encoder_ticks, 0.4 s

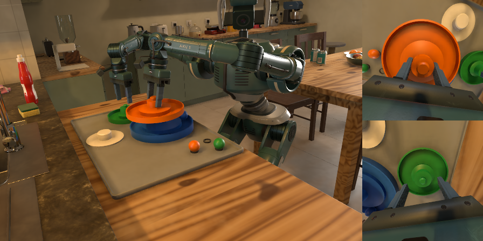R joints 129 58 -123 98 -70 88 -146, 454 -327 93, 0 0 -100, 1 -100 0, 74. L joints 108 3 -87 74 95 -92 62, 497 -56 143, 22 -3 -98, -16 -99 0, 50. Torso joints 245. Base. Camera 1079 711 454, -63 -68 -38, -71 70 -7
3517,2704,643,3169,1250,3050,387,74,3278,2086,1053,2893,3133,996,2758,50,245,0,0,2048

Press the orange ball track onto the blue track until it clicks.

3516,2704,643,3169,1249,3049,387,74,3284,2044,1050,2973,3144,1011,2878,38,245,0,0,2048
